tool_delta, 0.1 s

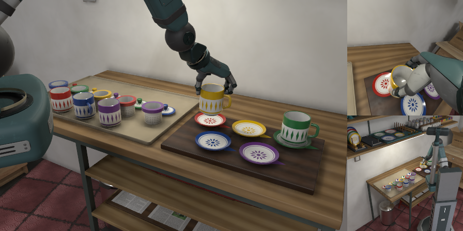R 118 327 844, -5 92 38, 99 0 11, 66, tips 15 5 124, 21 86 125, 4 87 125. Base. Camera 484, 0 44 90, 100 0 0

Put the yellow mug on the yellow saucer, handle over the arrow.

R484555504498500506485t501522499i500487499m500492499
